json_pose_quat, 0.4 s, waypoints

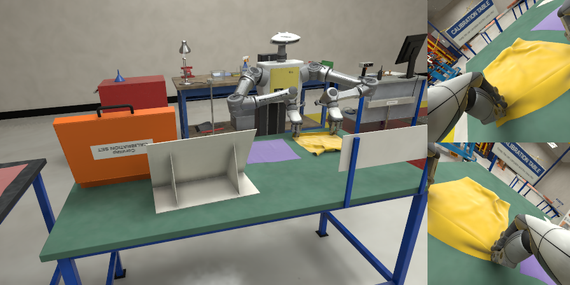R 546 -106 19, 1 0 -100, 99 -14 1, 0, tips 16 36 135, 25 51 134, 7 50 135, -11 44 68. L 576 110 20, 1 0 -100, -99 14 -1, 0, tips 17 -41 134, 27 -53 135, 6 -52 134, -11 -44 66. Base. Camera 1977 -888 630, -91 17 -38, 21 98 -5
{"right": {"position": [0.546, -0.106, 0.019], "rotation": [0.005, 0.756, 0.654, 0.003], "gripper": 0.000, "thumb": [0.016, 0.036, 0.135], "index": [0.025, 0.051, 0.134], "middle": [0.007, 0.050, 0.135], "ring": [-0.011, 0.044, 0.068]}, "left": {"position": [0.576, 0.110, 0.020], "rotation": [0.004, -0.656, 0.755, -0.004], "gripper": 0.000, "thumb": [0.017, -0.041, 0.134], "index": [0.027, -0.053, 0.135], "middle": [0.006, -0.052, 0.134], "ring": [-0.011, -0.044, 0.066]}, "base": [0.000, 0.000, 0.000]}

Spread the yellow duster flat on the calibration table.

{"right": {"position": [0.544, -0.106, 0.046], "rotation": [-0.001, 0.753, 0.658, -0.003], "thumb": [0.020, 0.071, 0.120], "index": [0.021, 0.038, 0.128], "middle": [0.005, 0.037, 0.126], "ring": [-0.011, 0.045, 0.063]}, "left": {"position": [0.576, 0.111, 0.046], "rotation": [-0.001, -0.656, 0.755, -0.003], "thumb": [0.021, -0.071, 0.120], "index": [0.021, -0.039, 0.128], "middle": [0.005, -0.039, 0.127], "ring": [-0.011, -0.045, 0.061]}}
